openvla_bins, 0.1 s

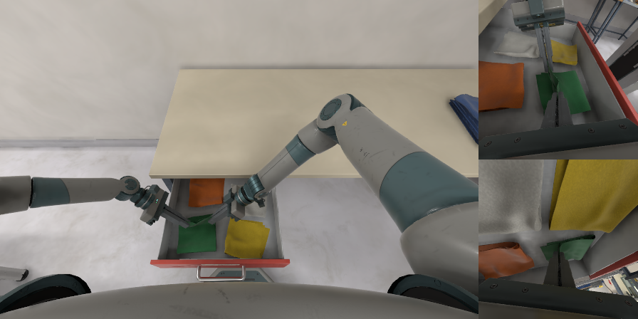R -109 244 802, -69 59 41, 0 58 -82, 3. L -212 254 788, 68 60 42, 0 58 -82, 3. Base. Head 0 55. Camera 1509, 0 -57 -82

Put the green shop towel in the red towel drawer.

128 128 128 128 128 128 0 128 128 128 128 128 128 0 128 128 128 128 128
